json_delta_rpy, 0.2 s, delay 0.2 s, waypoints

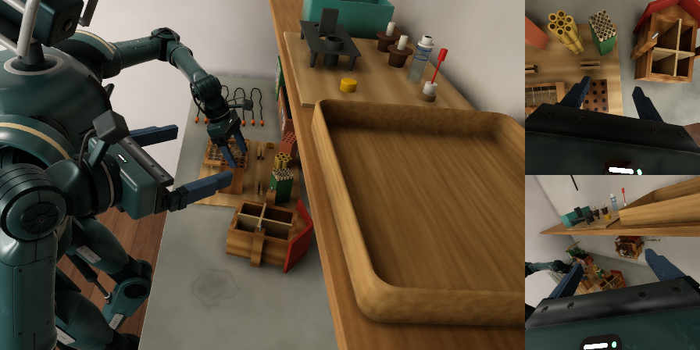R 341 -332 505, 78 62 -13, 61 -79 -7, 110. L 451 174 161, 44 -19 -88, -40 -92 -1, 76. Base. Camera 352 -792 822, 14 79 -60, 99 -10 11

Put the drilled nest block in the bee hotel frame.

{"right": {"position": {"x": 0.2, "y": -0.1, "z": -0.3}}, "left": {"position": {"x": -8.2, "y": 27.4, "z": -0.5}, "rotation": {"roll": -1.6, "pitch": -3.7, "yaw": 12.4}}, "base": {"forward": 0.2, "left": -0.2, "turn_left": 0.0}}
